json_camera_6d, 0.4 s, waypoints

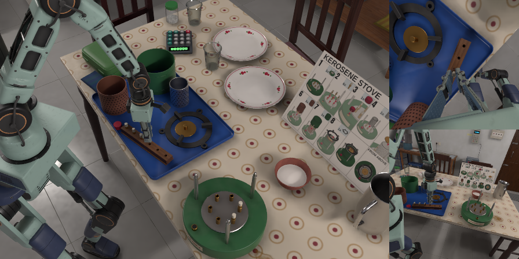R -164 20 1460, 3 64 76, -7 76 -64, 11. Base. Camera 1958, -2 -65 -76
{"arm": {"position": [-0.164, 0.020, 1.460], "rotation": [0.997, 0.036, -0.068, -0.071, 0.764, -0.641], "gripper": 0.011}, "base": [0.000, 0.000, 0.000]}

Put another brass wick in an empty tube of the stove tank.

{"arm": {"position": [-0.108, 0.009, 1.317], "rotation": [0.994, 0.062, -0.085, -0.103, 0.760, -0.642], "gripper": 0.006}, "base": [0.000, 0.000, 0.000]}
